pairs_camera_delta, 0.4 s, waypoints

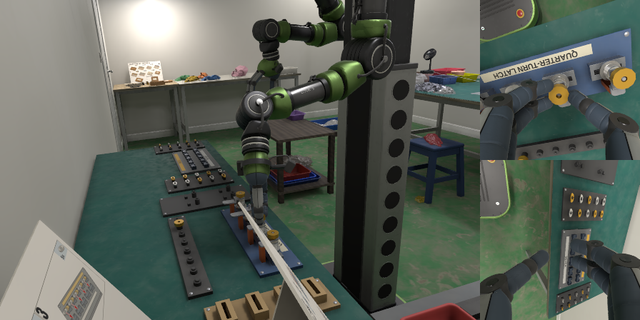R 64 -221 1293, -37 93 8, -81 -28 -52, 26, tips 0 -22 145, 12 21 147, -12 21 147. L 45 125 822, 8 94 34, -6 35 -94, 16, tips 0 17 145, 12 -16 146, -12 -15 147. Base. Camera 450, -6 -95 -31

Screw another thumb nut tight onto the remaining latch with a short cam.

R: grip=-1 thumb thumb_x=+0 thumb_y=+1 thumb_z=+0 index index_x=+0 index_y=+0 index_z=+0 middle middle_x=+0 middle_y=+0 middle_z=+0 | L: position x=-2 y=+0 z=+0 rotation rx=+2.5 ry=+41.9 rz=+15.1 grip=-14 thumb thumb_x=+0 thumb_y=-8 thumb_z=-3 index index_x=+0 index_y=+7 index_z=-2 middle middle_x=+0 middle_y=+7 middle_z=-3 | base forward=+0 left=+0 turn_left=+0.0
